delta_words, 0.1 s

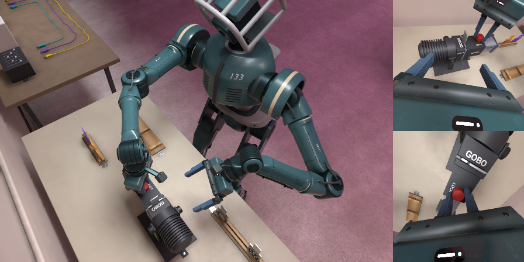R -174 825 403, 1 100 1, -22 2 -97, 27. L -11 787 367, -79 58 -19, -23 0 97, 109. Base. Camera 1008, 0 79 61, 100 0 0

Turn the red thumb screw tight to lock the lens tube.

R right 0 cw 28 tipleft 1 close 17 L right 0 B500500500
